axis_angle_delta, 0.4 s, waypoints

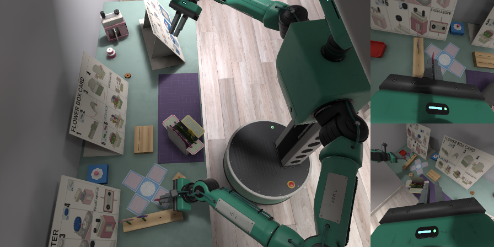R 565 -229 1250, 55 56 -62, 72 -70 0, 13. L 689 326 959, 75 -8 -66, -13 -99 -2, 3. Base. Camera 612 540 1989, -4 -45 -89, -99 14 -2

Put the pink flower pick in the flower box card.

right position: 0.0 -0.1 0.0
left position: -4.8 -12.6 7.8; rotation: -0.06 0.01 -1.00 19.9; gripper: 0.0
base: 0.0 0.0 0.0
